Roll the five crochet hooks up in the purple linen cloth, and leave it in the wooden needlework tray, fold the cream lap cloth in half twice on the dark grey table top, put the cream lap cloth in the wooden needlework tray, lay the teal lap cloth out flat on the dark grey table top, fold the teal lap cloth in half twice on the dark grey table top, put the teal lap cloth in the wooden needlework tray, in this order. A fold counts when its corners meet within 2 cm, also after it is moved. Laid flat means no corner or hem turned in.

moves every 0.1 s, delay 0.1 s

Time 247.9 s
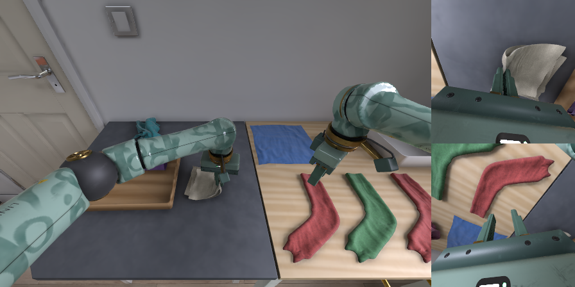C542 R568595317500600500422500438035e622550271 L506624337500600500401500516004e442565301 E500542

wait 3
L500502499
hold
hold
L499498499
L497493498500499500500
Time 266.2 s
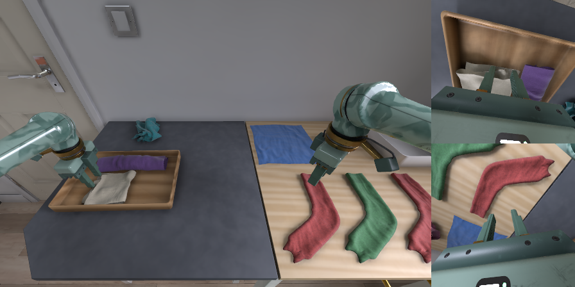C542 R568595317500600500422500438035e622550270 L401620339500600500501500600033e378564269 E500542

hold
L500501500
L500502500
L500502500500501500500
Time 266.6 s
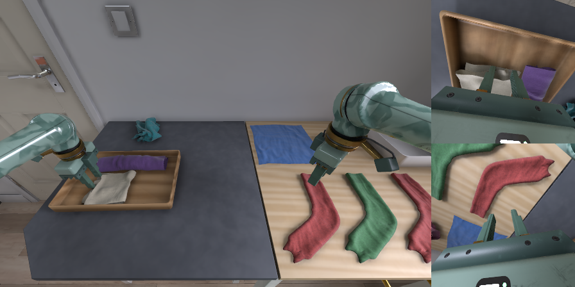C542 R568595317500600500422500438035e622550270 L401621339500600500501500600033e378565269 E500542

L500501500
L500501499
L500502499
L500502499
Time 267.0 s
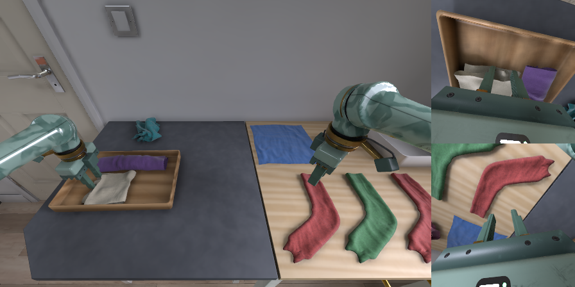C542 R568595317500600500422500438035e622550270 L401622339500600500502500600033e378565269 E500542

L500502500
hold
L500501499
L500501499
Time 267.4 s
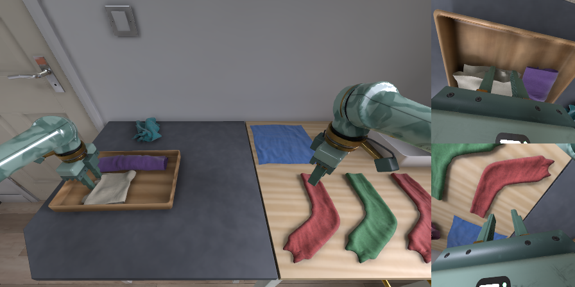C542 R568595317500600500422500438035e622550270 L401623339500600500502500600033e378565269 E500542

hold
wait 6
L500498500
L500497500500500500494
hold
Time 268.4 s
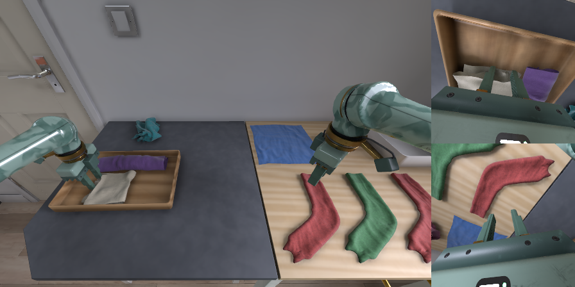C542 R568595317500600500422500438035e622550270 L401623339500600500502500600033e378565269 E500542

hold
L500499499
hold
hold
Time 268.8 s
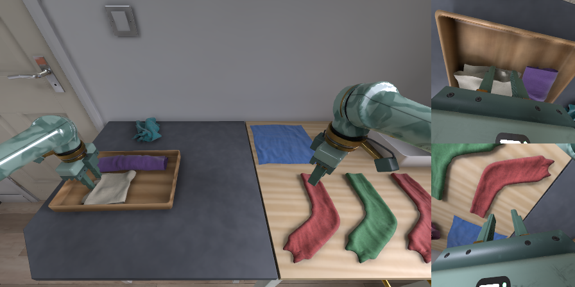C542 R568595317500600500422500438035e622550270 L401622339500600500502500600028e378565269 E500542

hold
hold
L500499500500500500494
hold
hold
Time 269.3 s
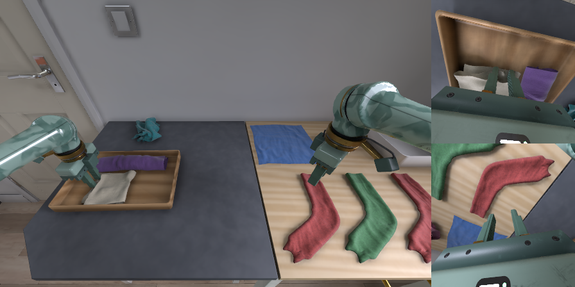C542 R568595317500600500422500438035e622550270 L401622339500600500502500600021e378565269 E500542

hold
L500500499500500500494
hold
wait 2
L500499500500500500494
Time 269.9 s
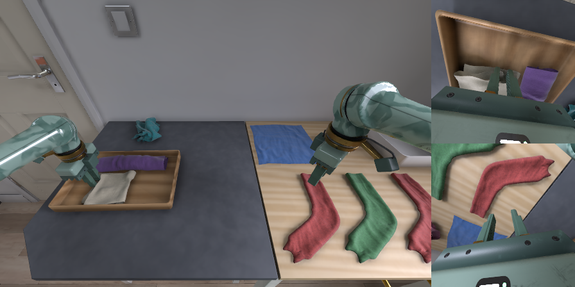C542 R568595317500600500422500438035e622550270 L401622339500600500502500600015e378565269 E500542

hold
hold
hold
L500500499500500500495
hold
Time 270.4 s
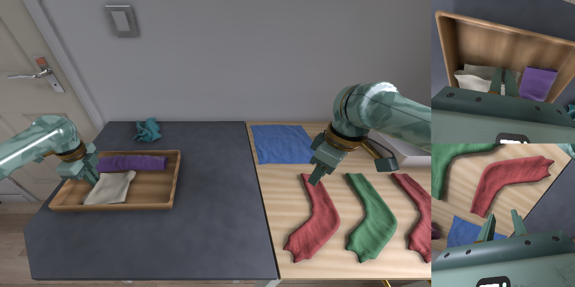C542 R568595317500600500422500438035e622550270 L401622339500600500502500600009e378565270 E500542

hold
hold
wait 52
L500498500
L500497501
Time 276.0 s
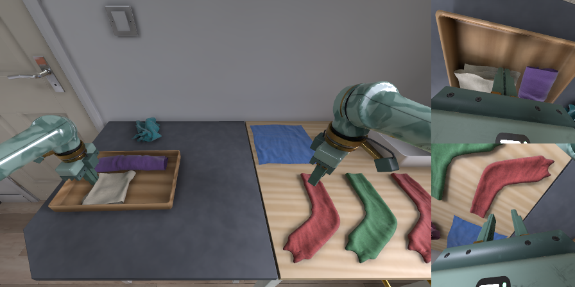C542 R568595317500600500422500438035e622550270 L401622339500600500502500600002e378565269 E500542

L499496501
L499495501
L499495502501500501500
L499496503
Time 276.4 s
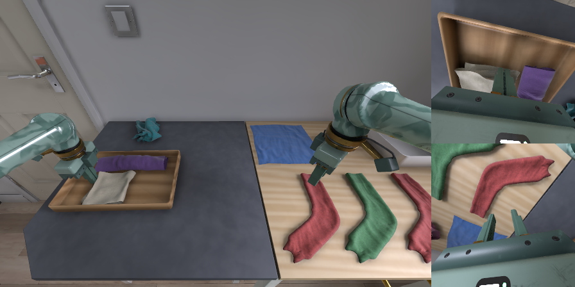C542 R568595317500600500422500438035e622550270 L401621340500600500502500600002e378564270 E500542

L499497504500500500500
L499498504
L499499505
L499499505
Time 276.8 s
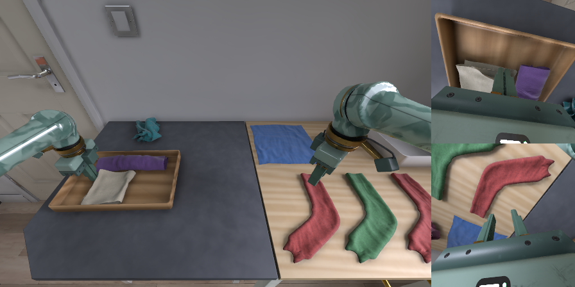C542 R568595317500600500422500438035e622550270 L400620341500600500502500600002e379564271 E500542

L499499504
L499499502
L500499501
hold
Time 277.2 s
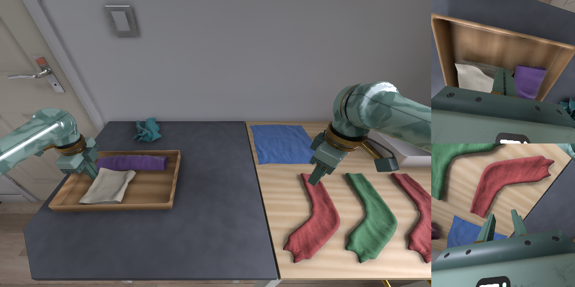C542 R568595317500600500422500438035e622550270 L400620343500600500502500600002e380565272 E500542

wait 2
L499500500
L499500501
L499500501
L498501501
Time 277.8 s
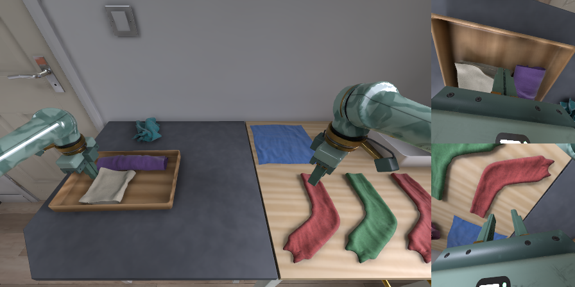C542 R568595317500600500422500438035e622550270 L400620343500600500502500600002e381565273 E500542

L498502501
L498502501
L499502501
L500503500
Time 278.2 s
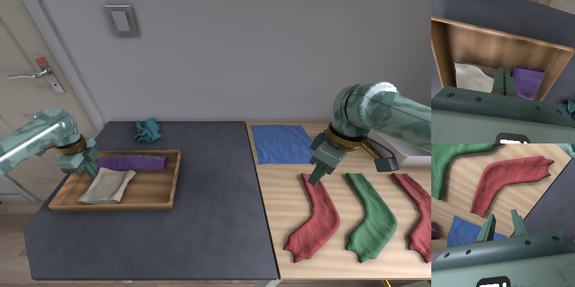C542 R568595317500600500422500438035e622550270 L399621344500600500502500600002e381565273 E500542

hold
L500502499
hold
L500500500
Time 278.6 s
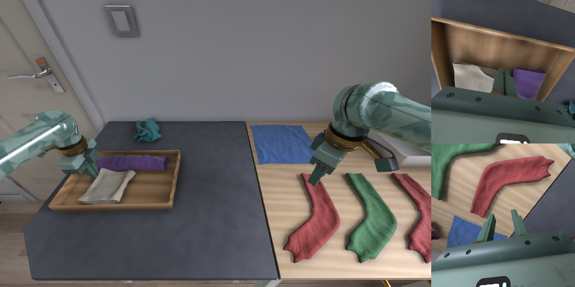C542 R568595317500600500422500438035e622550270 L399622344500600500502500600002e381565273 E500542

hold
hold
L500499501500500500510
L500499503
hold
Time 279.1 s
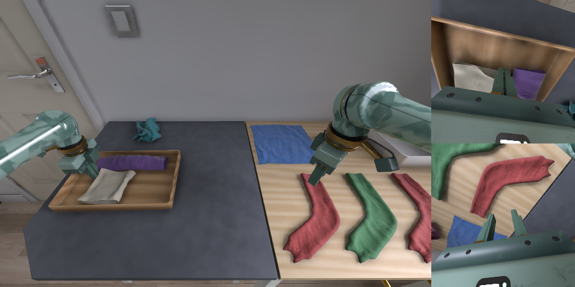C542 R568595317500600500422500438035e622550270 L399622344500600500502500600012e382566273 E500542

hold
hold
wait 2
L497499500
L495497500500500500503
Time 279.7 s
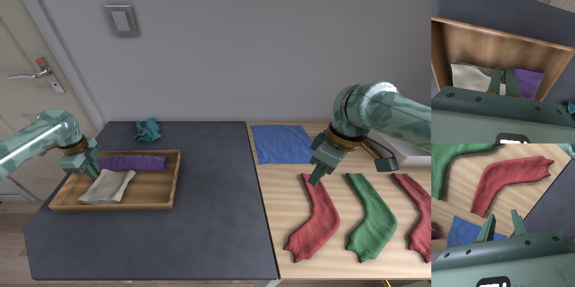C542 R568595317500600500422500438035e622550270 L399622345500600500502500600012e382566274 E500542

L493494499
L492493499500500500510
L494491499
L495489498500499500510
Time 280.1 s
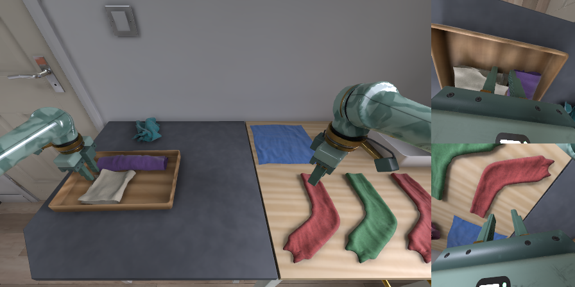C542 R568595317500600500422500438035e622550270 L396620345500600500502500600025e381565274 E500542

L496489498
L497489498500500500505
L498490498
L498492498
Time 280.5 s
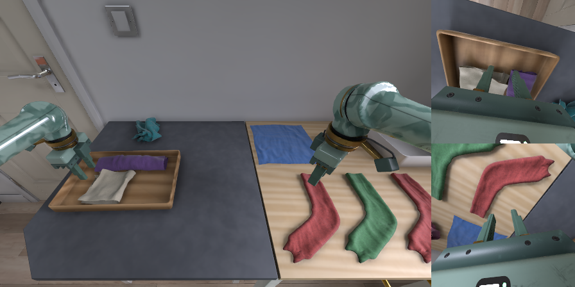C542 R568595317500600500422500438035e622550270 L394615344500600500502500600040e380562273 E500542

hold
hold
hold
L501499500500496500500
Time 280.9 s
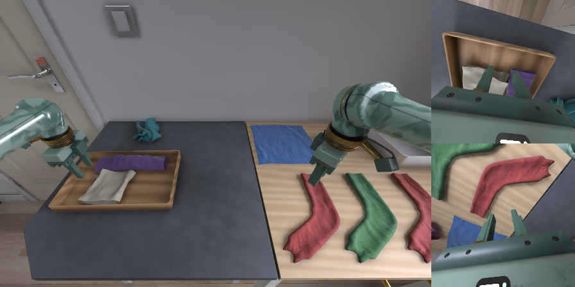C542 R568595317500600500422500438035e622550270 L394614344500600500502500600040e379562273 E500542

L502499500500492500500
L503499500500488500500
L504498500500484500497
L505498500500483500500
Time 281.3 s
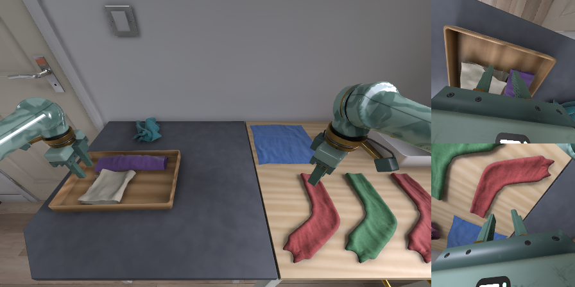C542 R568595317500600500422500438035e622550270 L395614344500600500491500600040e379561273 E500542

L505499500500483500500
L505499500500483500500
L505498501500483500500
L505498501500483500500
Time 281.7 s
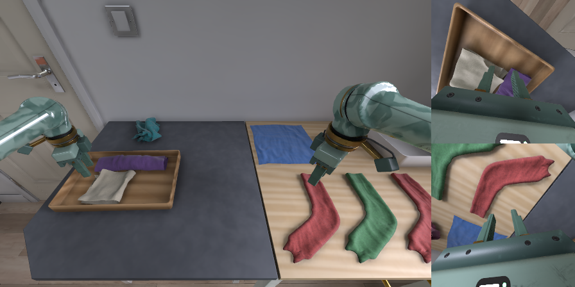C542 R568595317500600500422500438035e622550270 L397613344500600500466500594037e380561274 E500542

L505499500500482500500
L505499500500482500500
L505498500500483499497
L505498500500483499500
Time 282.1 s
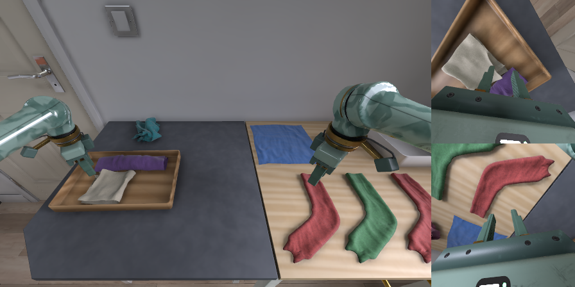C542 R568595317500600500422500438035e622550270 L399613345500600500442500581037e380560274 E500542

L504499500500483500500
L504499500500483500500
L505498500500483500500
L505498500500483500500
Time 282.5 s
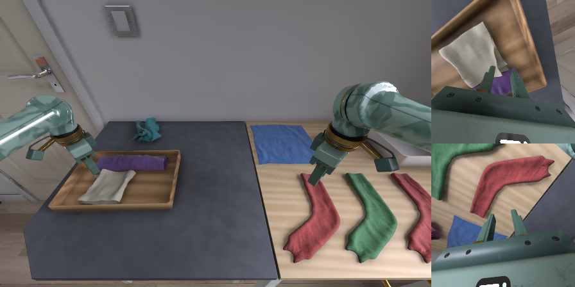C542 R568595317500600500422500438035e622550270 L401613345500600500423500564034e380559275 E500542

L505499501500483500500
L504500501500483500497
L504501500500483500500
L503502500500482500500
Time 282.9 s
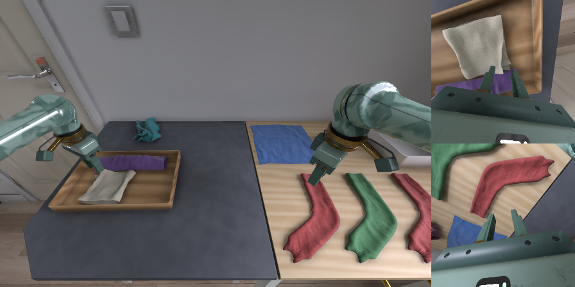C542 R568595317500600500422500438035e622550270 L403612345500600500409500542032e381559276 E500542

L502503500500483500500
L502505500500484500500
L502506500500484500500
L501506500500487500500
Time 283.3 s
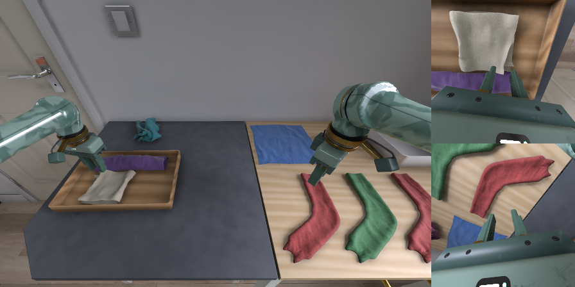C542 R568595317500600500422500438035e622550270 L404614346500600500402500517031e381559276 E500542

L500506500500491500500
L500507500501495500500
L501507500
L500507499
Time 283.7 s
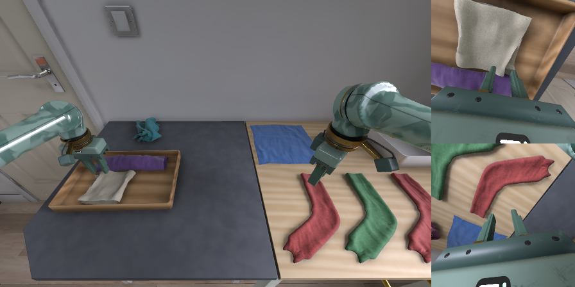C542 R568595317500600500422500438035e622550270 L404617346500600500400500502031e382560276 E500542

L500507499
L500506500500500500500
L500504500
hold
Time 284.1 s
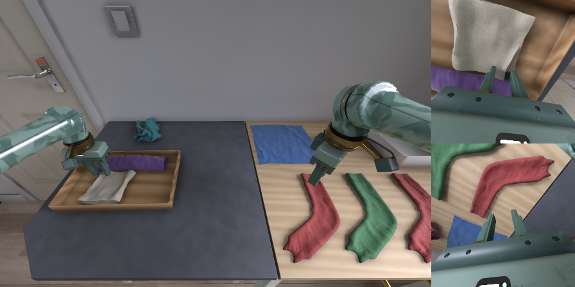C542 R568595317500600500422500438035e622550270 L404620346500600500400500502031e382561276 E500542

hold
hold
L501500500500500500494
hold
hold
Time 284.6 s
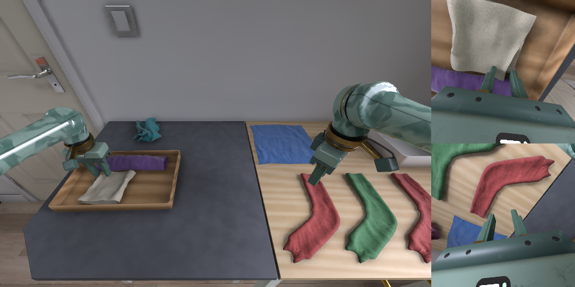C542 R568595317500600500422500438035e622550270 L404621346500600500400500502025e382561276 E500542

L500499499
L501499499500500500495
hold
hold
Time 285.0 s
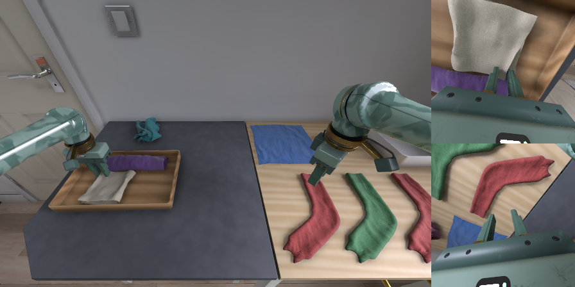C542 R568595317500600500422500438035e622550270 L405621346500600500400500502020e382561276 E500542

hold
L501499500500500500494
hold
L501500499500500500495
L501500499
